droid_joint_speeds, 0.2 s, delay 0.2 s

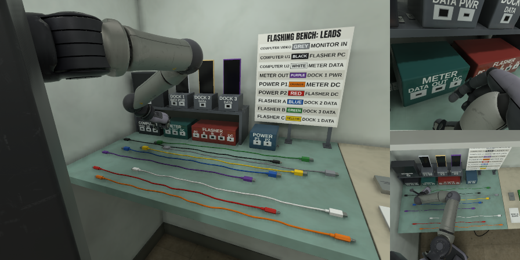R joints 84 71 64 102 32 79 -11, 489 -421 74, 55 -14 -82, -25 -97 0, 17, tips 12 19 104, 13 60 105, 5 37 62, -9 34 55. Torso joints 811. Base. Camera -380 -160 362, 85 -41 -33, -45 -89 -5

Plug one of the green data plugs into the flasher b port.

[0.03, 0.36, -0.10, 0.12, -0.39, -0.71, -0.38, 0.80, 0.000, 0.006, 0.003, 0.000, 0.000, 0.000, 0.000, 0.000, 0.000, 0.000, 0.000, 0.000, 0.000, 0.000, 0.000, 0.00]
